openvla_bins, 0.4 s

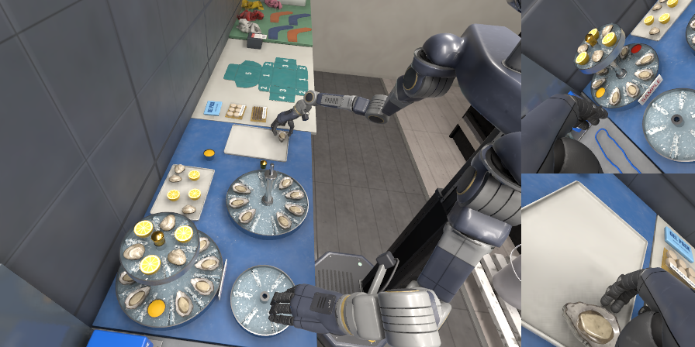R 110 -204 1408, -7 68 73, -99 -13 3, 54, tips 15 12 125, 24 81 125, 6 81 125, -10 40 66, -21 39 60. L 91 288 569, -7 68 73, 90 36 -25, 96, tips 15 12 123, 21 -106 124, 4 -106 125, -13 -107 122, -28 -104 102. Base. Camera 910, 6 -68 -73

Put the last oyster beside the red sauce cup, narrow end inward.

128 130 129 128 128 128 113 128 127 127 128 124 128 128 123 128 128 128 128 128 128 128 128 128 128 128 128 128 255 128 128 128 128 128 128 128 128 128 128 128 128 128 128 128 128 128 128
